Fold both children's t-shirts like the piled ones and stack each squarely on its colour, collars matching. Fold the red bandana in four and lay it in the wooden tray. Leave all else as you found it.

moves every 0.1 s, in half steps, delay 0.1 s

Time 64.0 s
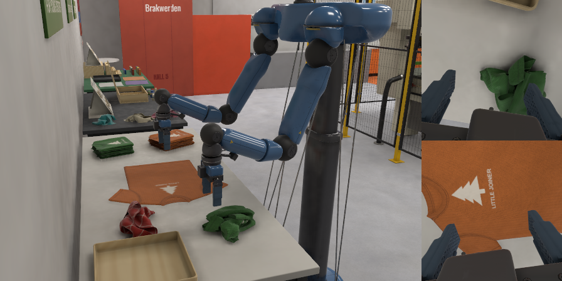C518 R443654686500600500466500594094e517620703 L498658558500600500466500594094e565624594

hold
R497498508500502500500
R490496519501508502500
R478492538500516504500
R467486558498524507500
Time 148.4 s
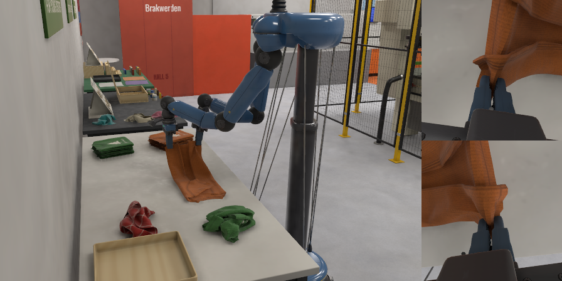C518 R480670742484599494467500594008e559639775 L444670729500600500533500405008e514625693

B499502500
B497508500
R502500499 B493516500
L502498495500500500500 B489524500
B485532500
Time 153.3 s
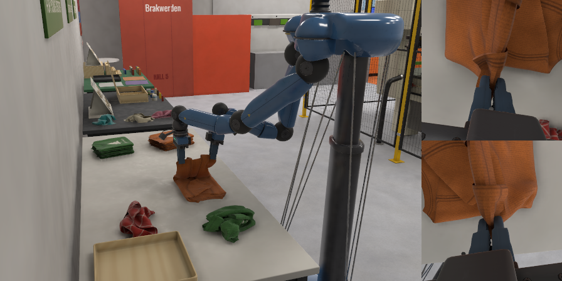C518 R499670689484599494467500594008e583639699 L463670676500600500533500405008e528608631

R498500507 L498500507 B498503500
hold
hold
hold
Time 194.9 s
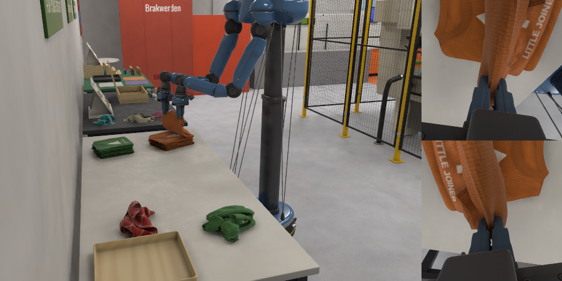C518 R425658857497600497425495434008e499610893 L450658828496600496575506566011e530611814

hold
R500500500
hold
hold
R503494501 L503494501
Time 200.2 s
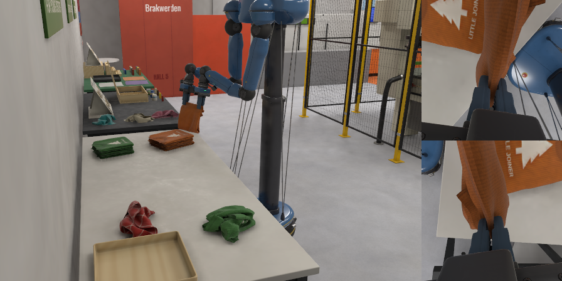C518 R455650883484598485427478435008e537619911 L480650855484598485573522565011e550617818

R487506488503500497500 L489508489505500496500
R478504481503500497500 L478504481505500496500
R471502475503500497500 L471502475503498497500
R468500472503500497500 L468500472503498497500
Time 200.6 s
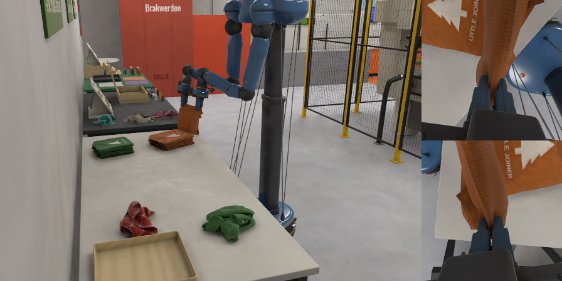C518 R451652880486598488427482435008e533619909 L477652852487598488573518566011e550616817

R468502472505500496500 L470502471503500497500
R470502473505500496500 L470502471503500497500
R473502474503500497500 L473502474503500497500
R474502476503500497500 L474502476503500497500
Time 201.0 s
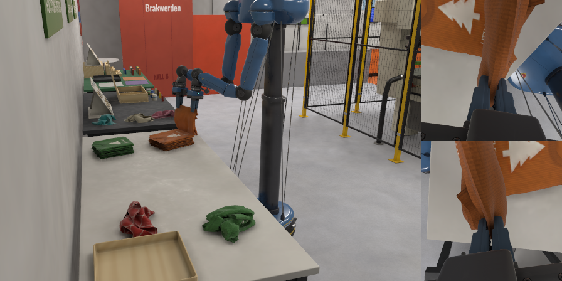C518 R444652874490599491426486434008e523618906 L470652846490599491574514566011e545616817

R474504478503500497500 L476504477503500497500
R474506478503500497500 L476506477503500497500
R474506478503500497500 L474506478503500497500
R474506478 L474508478503500497500
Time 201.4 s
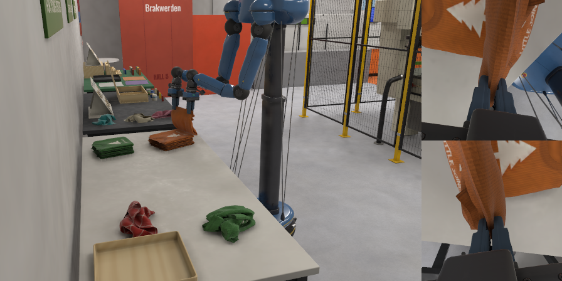C518 R439654869493600493426490434008e515616902 L464654840493599493574510566011e541615817

R474508478504500499500 L476508477503498497500
R477510479503500497500 L477508479503498497500
R477510479503498497500 L477512479503500497500
R477512479503498497500 L477514479503500497500
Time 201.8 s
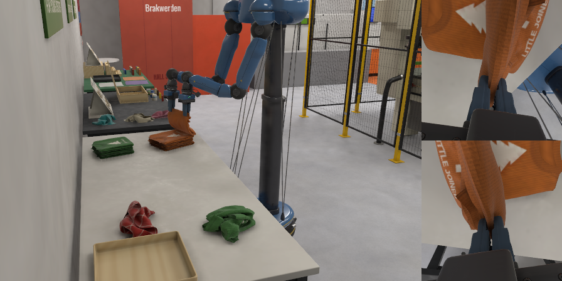C518 R433656864495600495425493434008e508614899 L459656836495600496574506567011e537613816

R478516481503500497500 L479514478503500497500
R478518481 L479516478503500497500
R478518481504500499500 L478518481
R478518483504500499500 L480520482501500497500
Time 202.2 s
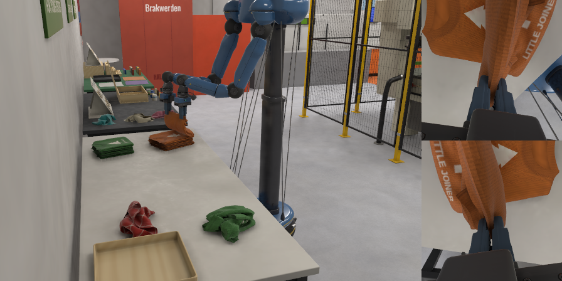C518 R428660859497600497425496433008e502612895 L453660831498600498574503567011e533612815

R480520482 L483520483501500497500
R481522484502500499500 L482522481
R483522483 L483524483502500499500
R483522483 L483524483
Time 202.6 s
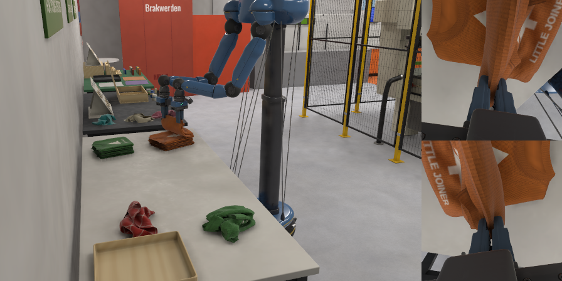C518 R424665856499600500425499434008e497609891 L449665827499600499575501567011e529610814

R483524485499500498500 L483524483
R484524487 L486524486502500499500
R488518492502500499500 L490518491
R494510496 L493510494500498500500
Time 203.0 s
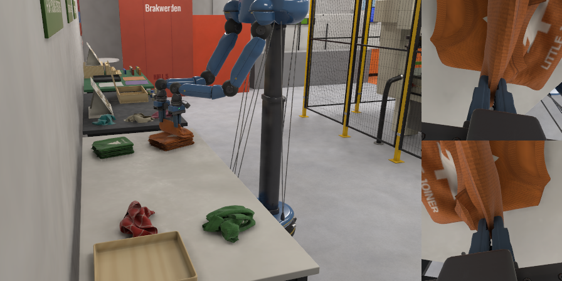C518 R420670852500600499425500434008e492606889 L446670824500600500575500566011e525609813

R497504499 L499504498
hold
hold
hold
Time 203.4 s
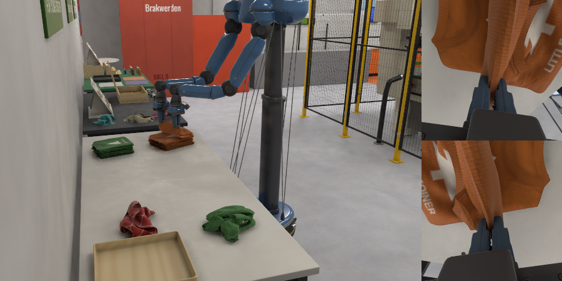C518 R420671852500600500425500434008e491605888 L445671824500600500574500567011e524608813

hold
R500500500
hold
hold
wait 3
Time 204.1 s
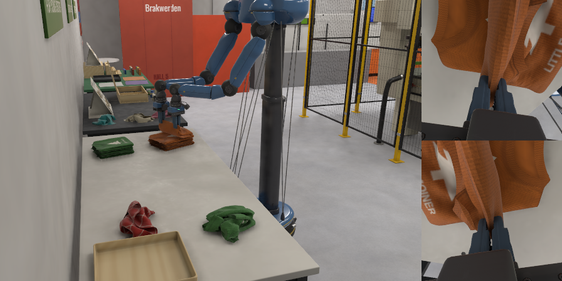C518 R420671852500600500425500434008e491605888 L445671824500600500574500567011e524608813

hold
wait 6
R497506497 L496506495
R493512492 L491514493
R487520490 L487520490
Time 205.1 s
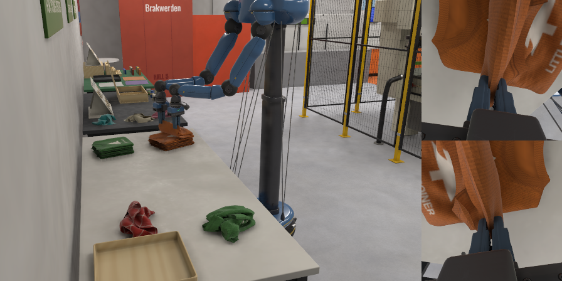C518 R419672851500600500425500434008e490605888 L445672823500600500574500567011e524608812

R487528488 L486526486500502500500
R486532486501500497500 L486530486501502497500
R487530488 L487530488503500497500
R490524491503500497500 L490524491503500497500
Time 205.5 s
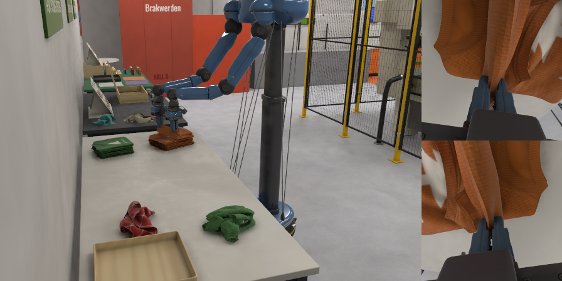C518 R416678849501600501425501434008e485600884 L441678820501600501575499566011e520606812

R496520495 L496520495503500497500
hold
hold
R501502502 L503504501
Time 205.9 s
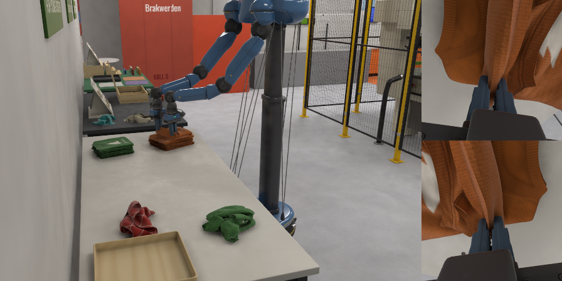C518 R415681847502600502425503434008e480596882 L440681819503600503575496566011e516603811

hold
hold
hold
hold
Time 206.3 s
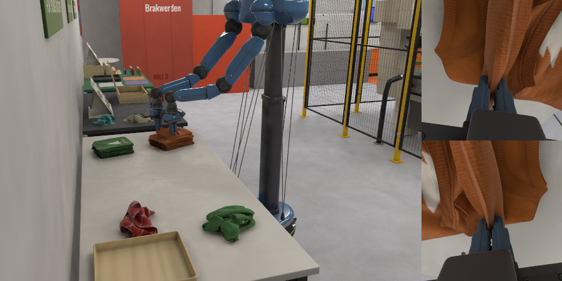C518 R415681848502600502425503434008e480596882 L440681819503600502575496566011e516603811

hold
hold
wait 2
R498496501502498499500 L503500501
R497490499502498499526 L503496501500500500523
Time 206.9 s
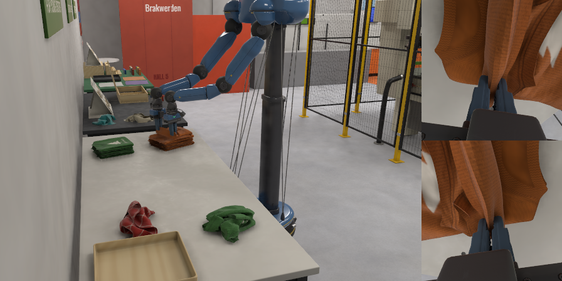C518 R415681848502600502425503434008e480596882 L440681819503600502575496566011e516603811

R497490499 L502496499
R500494500502500499500 L502498499
R501498502
R501498502500500500522 L501500502500500500521
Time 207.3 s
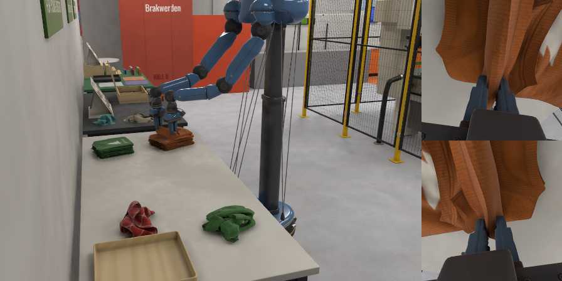C518 R415679847503600503426504433021e480596881 L440680819503600503575496566022e516604811

R500492500 L500492500
R499484498 L499482498
R497474499 L499474498498498501500
R500468500499500503500 L500468500497498503500
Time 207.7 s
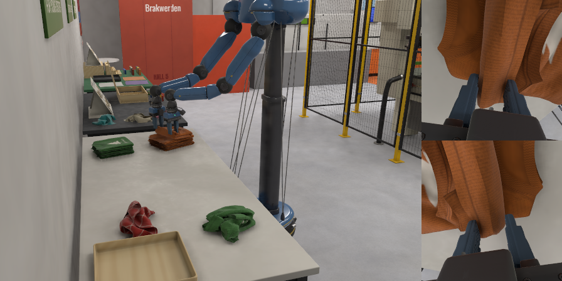C518 R415677847503600503426504433036e481596882 L440678819503600502575496566036e517604811

R503464501497500503500 L503464503497500503500
R508464505497500503494 L507462506497502503494
R514464514495500504500 L514464514497500503500
R524470523497500503484 L524470523497500503484
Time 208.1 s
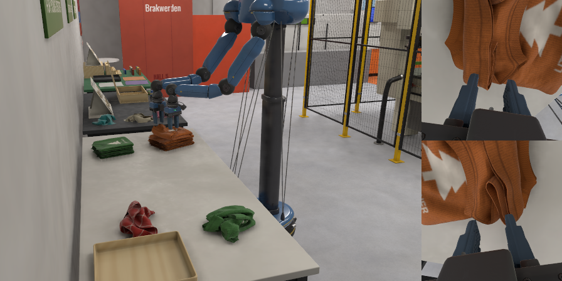C518 R416669848500600501426501433036e485600884 L441670820500600500575500567036e520606811

R535480529497500503500 L533480530497500503500
R540488536497500503494 L539488534497500503478
R540496536497500503500 L541496534496500501500
R536502531496500501486 L536502531496500501486
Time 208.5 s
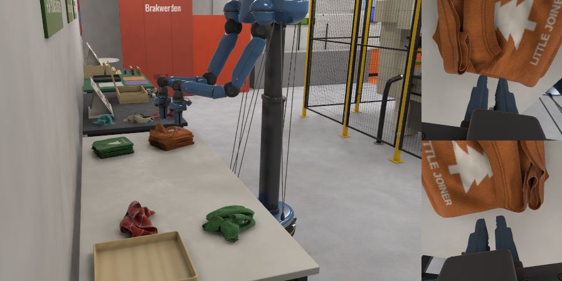C518 R423665855497600498426496433014e495608890 L448666827497600498575504567014e528610813

R528508523 L526506524
R517510517 L519508516
R507506508 L510506509
R503502501
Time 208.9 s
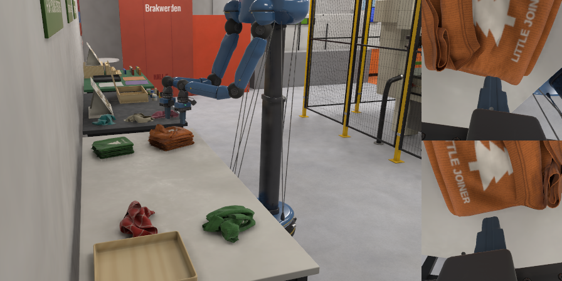C518 R428667860497600496426495433000e502612895 L454667831497600496574505567000e533612815

hold
hold
hold
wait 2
R500504500 L500506500
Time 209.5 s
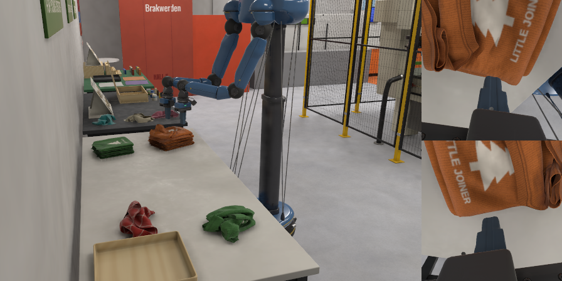C518 R428667860497600497426495433000e503612895 L454667832497600496574505567000e533612815

R500518500e500518500 L500520500e502518499
R500536500e502536499 L500536500e502536499
R501546502e502544499 L500544500e502544499
R500544500e502542499 L499544498e502542499
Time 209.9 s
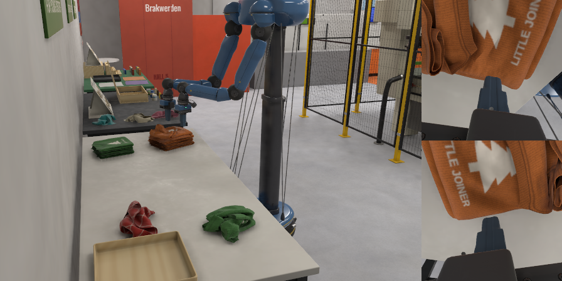C518 R428671860497600497426495433000e503616895 L454672832497600496574505567000e533616815

R500538500e500542500 L500538500e502542499
R500522500e500532500 L500524500e502534499
R500506500 L500506500
hold
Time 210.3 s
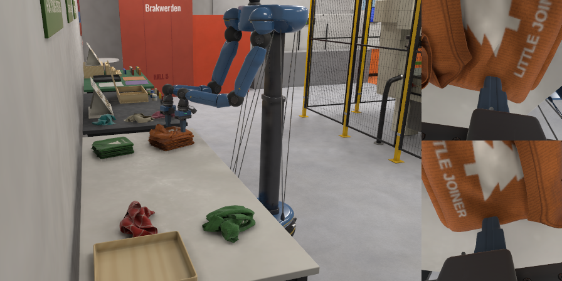C518 R428679860497600497426496433000e503624895 L454680831497600497574505567000e534625815

hold
hold
hold
R499500496501500502500 L495500498
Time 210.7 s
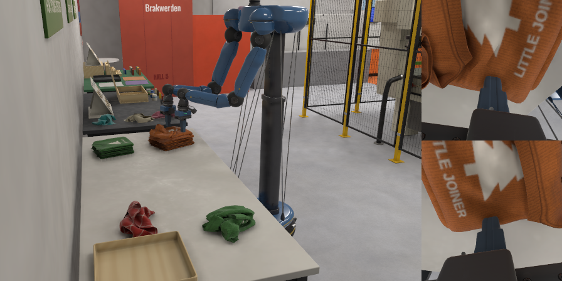C518 R428679860497600497426495433000e503624895 L454680831497600496574505567000e533625815

R494502490 L489500494499500503500
R489504483 L483502489
R486504480499500503500 L480504488499500503500
R486506482497500503500 L480506488
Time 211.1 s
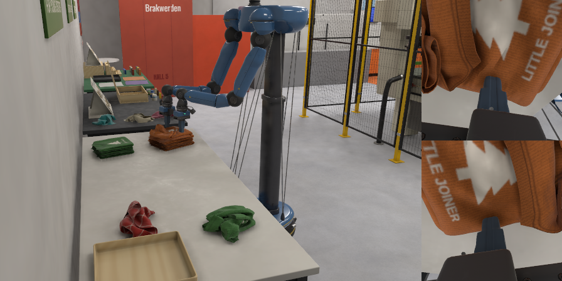C518 R427680857496600497426495433000e501624894 L451680830496600496574506567000e532624815

R488510485 L483508489
R489514489 L488514492499500503500
R493518494 L493518494
R497518497 L496518495
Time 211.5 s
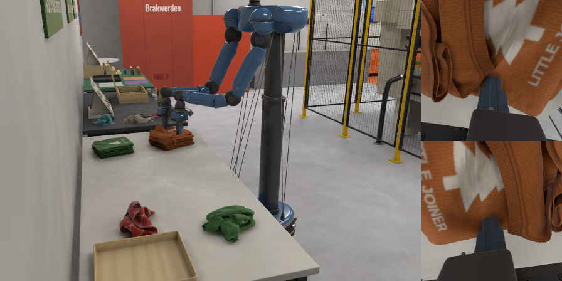C518 R424683854495600496426493433000e499622892 L448683828494600495574507567000e529623814

R499512498500500500513 L497514497500500500513
R499506498
L502506499
hold
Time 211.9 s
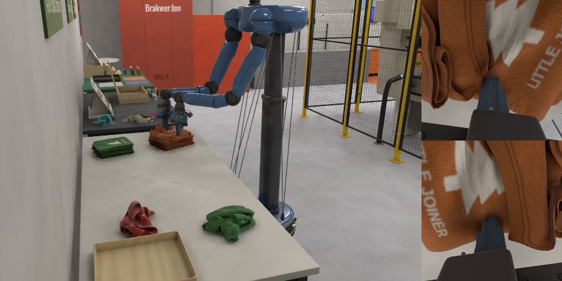C518 R424685854495600496426493433000e498622892 L447684827494600495574508567000e529623814

hold
hold
R500502500500500500510 L499504498500500500511
R494502496 L496504495
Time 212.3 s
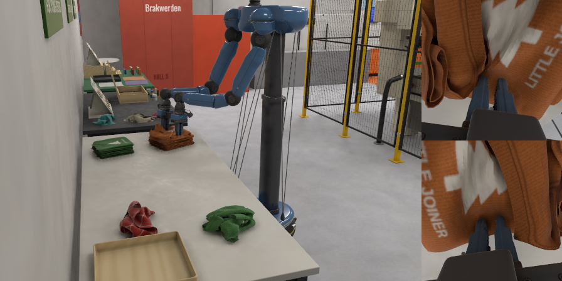C518 R424685854495600496426493433019e498622892 L447684827494600495574508567019e529623814

R491500493500500500512 L492504490500500500513
R490498491 L489504489
R490500491500500500512 L490504491501500497512
R490500491 L490502491
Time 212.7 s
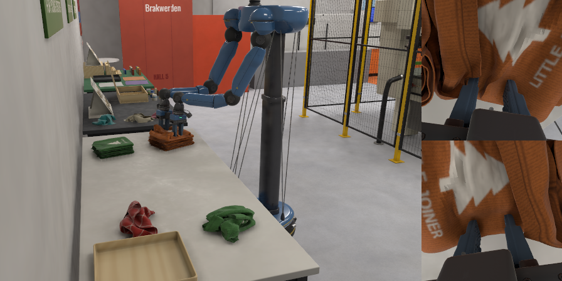C518 R422684852495600496426493433041e497621891 L446684826494600495574508567042e528623814

R490500491500500500511 L490502491500500500511
R488498492 L490502491
R490500491500502500512 L490502491498500501512
R490500491 L489502489
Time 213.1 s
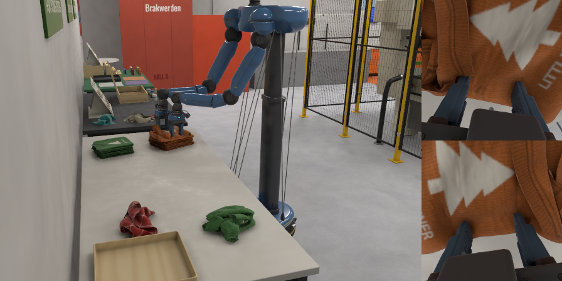C518 R420684850495600496426493433064e494619889 L444684824494600496574507567064e526621813

R490500491500500500511 L490502491500500500512
R488500492 L490502491
R490500491500500500512 L490504491500500500512
R490500491 L490502491
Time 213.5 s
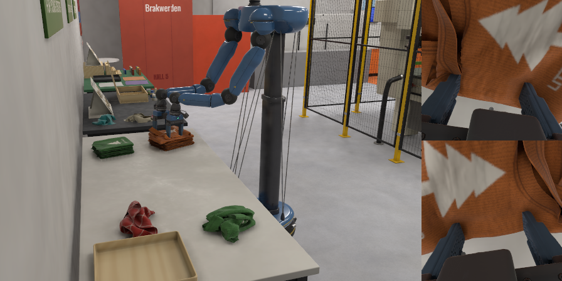C518 R418684849495600496425493434086e492618888 L441684822495600496574507567087e524620813

R490500491 L490502491
R490500491 L490500491
R490500491 L490500491
R493500494 L493502492
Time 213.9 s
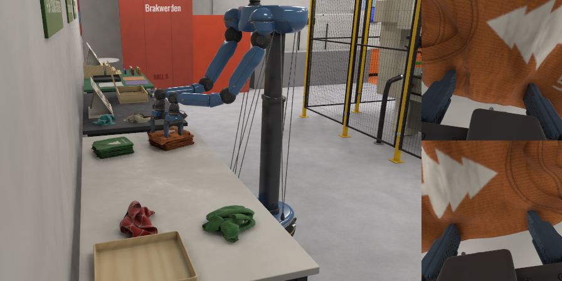C518 R416684847495600496425493434092e489616886 L440684820495600496574506567092e522619812

hold
R499500498
hold
hold
hold
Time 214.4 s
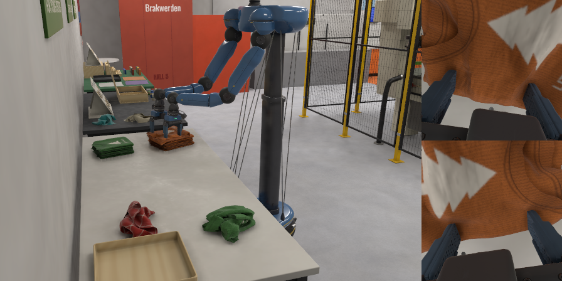C518 R415684846495600496425493434092e488615885 L439684820495600496574507567092e521619812

R500504500501498497500 L497504499499500498500
R497504499504498494500 L497506499502500495500
R497504499506500493500 L499506498504500494500
R499506498504500494500 L499506498504500494500
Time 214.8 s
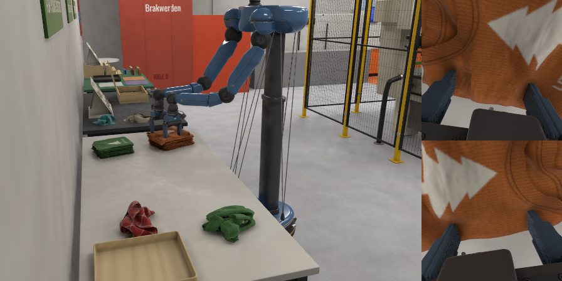C518 R415684846497600498426497433092e487614885 L439684820497600498574504567092e520618812

R503506501503500497500 L501504502
R503502503 L503504503
R507502506 L507502506500500500500
R510504509 L509502507
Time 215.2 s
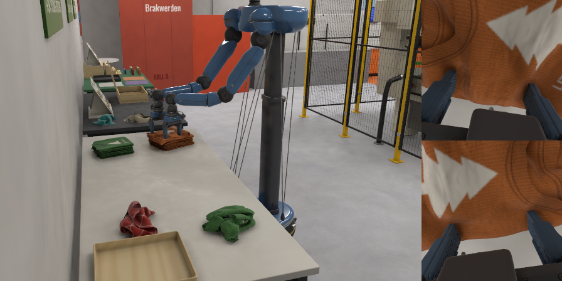C518 R415685846499600500426499433092e485612884 L439685820499600499575501567092e518617812

R510504509 L510504509
R510504509 L510504509
R507502508 L509502507
R507502506 L508502505
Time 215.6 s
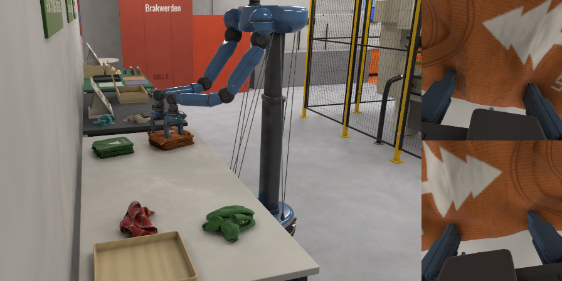C518 R417685848499600499426499433092e487614885 L440685821499600499574501567092e520618812

hold
hold
hold
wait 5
R503490501 L503490503
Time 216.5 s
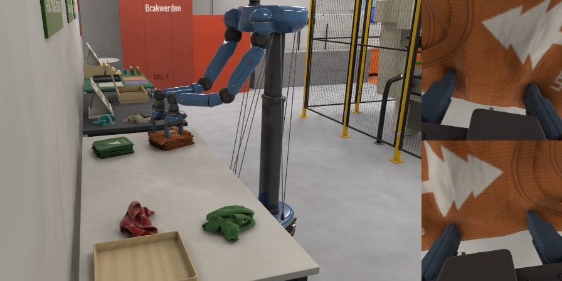C518 R417685848499600500426499433092e488615885 L441685822499600499574501567092e521619812

R503474503 L504476505
R501454504 L504456505
R501438504498500501500 L506440504498502501500
R502432506495500504500 L509434501495502504500
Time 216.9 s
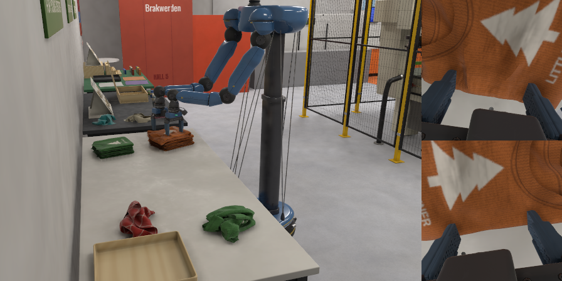C518 R418678849499600499426499433092e489616886 L442678822499600499575501567092e521619812

R502432510494500507500 L513434499494500507500
R499434515494500507500 L515434499494500507500
R498436518494502507500 L516436498494500507500
R499452515 L514452497495500504500
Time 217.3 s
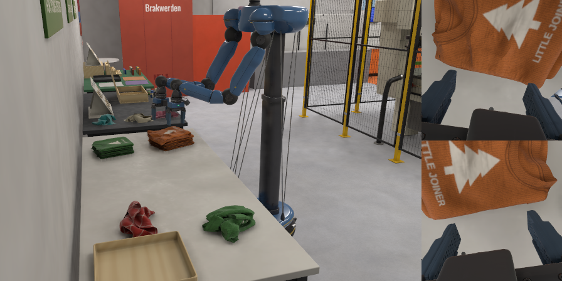C518 R418663851494600495426492433092e492618889 L444663822494600495575508566092e525621813

R499468509499500503500 L510468498
R498484505 L504486499498500501500
R499496503 L500496500
L500500500
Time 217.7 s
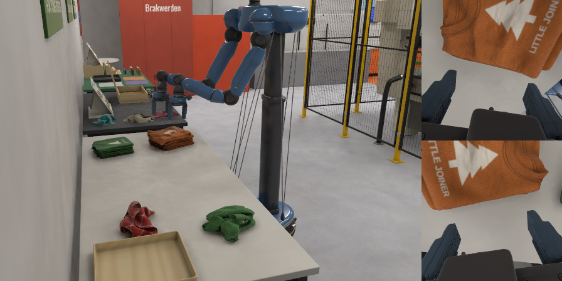C518 R418657853493600494426490434092e492619890 L446657822492599493575511566092e526622813

hold
R502500499498500501500
R508504503 L504504505
R514510509497500503486 L509510512497500503485
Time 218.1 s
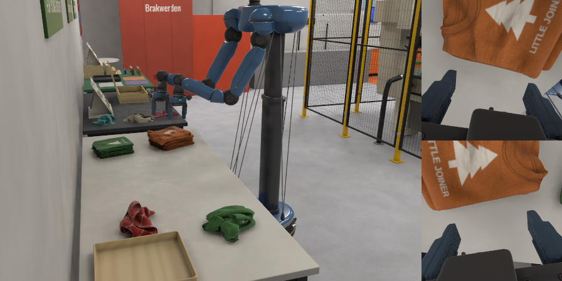C518 R418657853492599493426490434092e492619890 L446657822492599493575510566092e526622813

R525520516494500507500 L517520521494500507500
R537528522493500509472 L525528531493500509472
R544532526493500509500 L527532537493500509500
R546534525491500510467 L528532539491498510460
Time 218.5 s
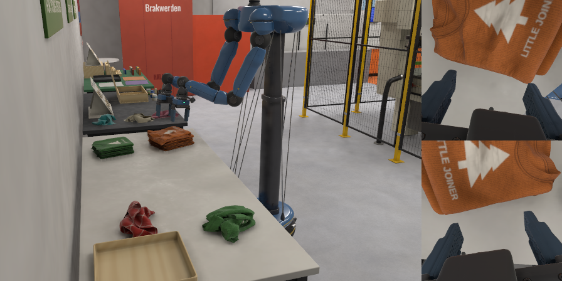C518 R424662857487599489426483434077e501624895 L450662827488599489574517565092e532624815

R544536526491500510500 L530534538492500512460
R542534527491500510484 L529534536494500511460
R542534525491500510500 L526532533493500509500
R541532523491500510495 L523530532493500509500
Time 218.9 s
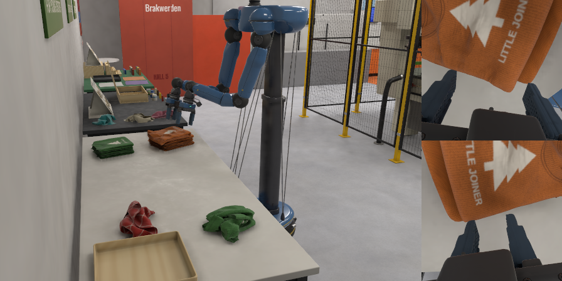C518 R434670863480596482428473436039e516629902 L456670835480596482572527564084e540627816

R531522518494500507500 L520524524494500507460
R520514512497500503500 L513514516497500503472
L505506507
hold
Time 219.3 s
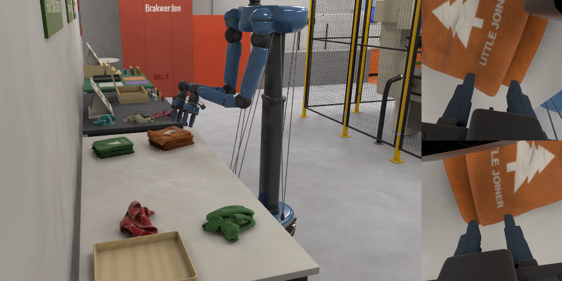C518 R440674866476594478429467437034e527631907 L460674840476595479571532563038e545628817

L500500500500500500500
L500500500
hold
hold
